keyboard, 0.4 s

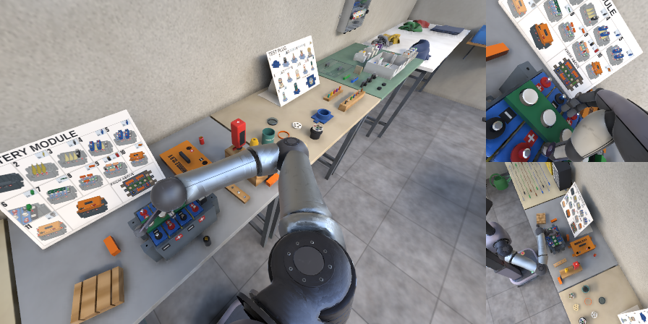R -225 518 274, 1 100 0, -68 1 73, 51, tips 12 8 105, 20 71 106, 5 72 106, -8 34 55. Base. Head -48 49. Camera 643, 0 75 66, 100 0 0

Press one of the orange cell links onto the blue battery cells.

> d48 r52 w51 e15 z6 thumb 0 -4 0 index 0 4 0 middle 0 3 0
